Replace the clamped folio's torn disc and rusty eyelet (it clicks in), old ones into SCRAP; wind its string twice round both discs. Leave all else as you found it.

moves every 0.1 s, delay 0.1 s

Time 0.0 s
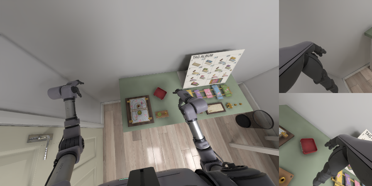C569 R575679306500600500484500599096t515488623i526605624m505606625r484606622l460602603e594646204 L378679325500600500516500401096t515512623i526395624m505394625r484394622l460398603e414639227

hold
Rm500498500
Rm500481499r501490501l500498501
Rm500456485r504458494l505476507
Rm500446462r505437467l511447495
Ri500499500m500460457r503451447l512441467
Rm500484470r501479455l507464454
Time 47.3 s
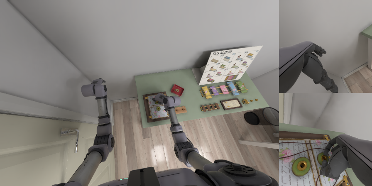C569 R542718310500600500418500558008t516530608i522559609m505545563r488543556l472541551e564653220 L424678328500600500517500401096t515512623i526395624m505394625r484394622l460398603e452647230

R499512499t502519492i499484490
R499513499
hold
R500512499
hold
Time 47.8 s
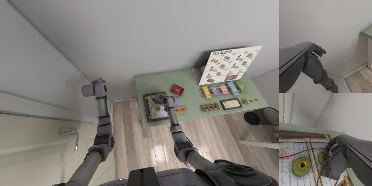C569 R542719311500600500418500558009t515529606i522559607m505545563r488543556l472541551e564653221 L424679328500600500517500401096t515512623i526395624m505394625r484394622l460398603e452647230

hold
R499501500
R500501499
R500501499
R500499500
R500498500
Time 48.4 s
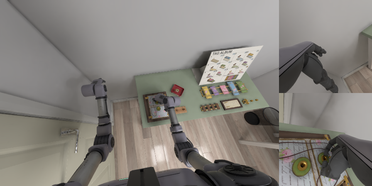C569 R542718310500600499419500558007t514530608i522559609m505545563r488543556l472541551e565653220 L424678328500600500517500401096t515512623i526395624m505394625r484394622l460398603e452647230

R500497500
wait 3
R500500500
hold
hold
Ri498483488
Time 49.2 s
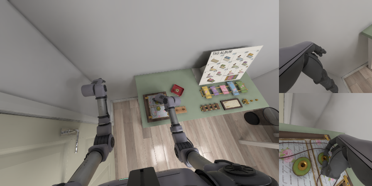C569 R542718310500600500418500558007t514530609i522560610m505545563r488543556l472541551e565653220 L424678328500600500517500401096t515512623i526395624m505394625r484394622l460398603e452647230

Rt502511495i499489494
Rt501502499i500498499
Rt500499500i500501500
hold
Rt500499500i500502500
Rt500498500
Rt500495500i500504500
Rt501495500i501505500m500499505r500499504l500498503
Rt501498500m500498507r500499505l500499504
Rm500498507r500499505l500499504
R500498500t501501500m500500506r500499505l500499504
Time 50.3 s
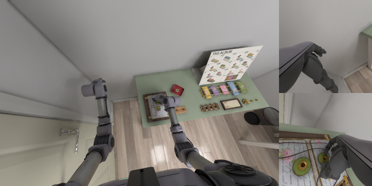C569 R542718310500600499418500558015t515525609i523566610m505543568r488541560l472539554e565653220 L424678328500600500517500401096t515512623i526395624m505394625r484394622l460398603e452647230

R500493500m500501504r500499505l500499504
R501489502500499500500m500501503r500499504l500499503
R504488506500497500500l500499502
R509491512500494500500
R514495517500491500500
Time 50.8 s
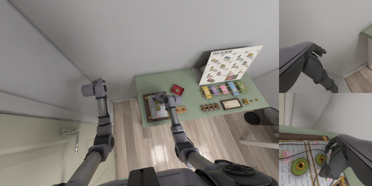C569 R543714312500600500417500555014t516526609i523566610m505544574r489540566l473538559e567653223 L424678328500600500517500401096t515512623i526395624m505394625r484394622l460398603e452647230

R515499519500490500500
R512501516501492500500
R508503510500495501500
R505506505500497500500
R502506502
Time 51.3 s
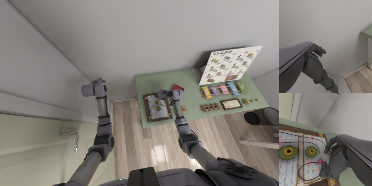C569 R549714319500600500410500544014t516526609i523566610m505544574r489540566l473537559e572651233 L424678328500600500517500401096t515512623i526395624m505394625r484394622l460398603e452647229

hold
R500501500
hold
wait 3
R499500500
hold
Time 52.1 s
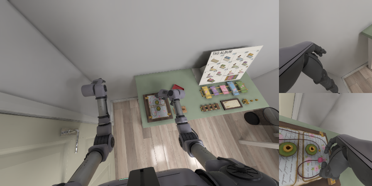C569 R550715319500600500410500543014t516526609i523566610m505544574r489540566l473537559e572651233 L424678328500600500517500401096t515512623i526395624m505394625r484394622l460398603e452647230

R499500500
hold
hold
R500503499
R500506498
R499509497
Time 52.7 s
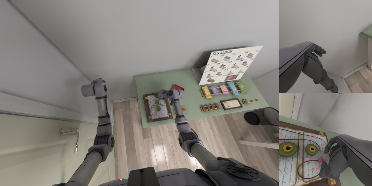C569 R549717319500600500410500543014t516526609i523566610m505544574r489540566l473537559e571651233 L424678328500600500517500401096t515512623i526395624m505394625r484394622l460398603e452647230

R499510498
R500510499
R500508500
hold
hold
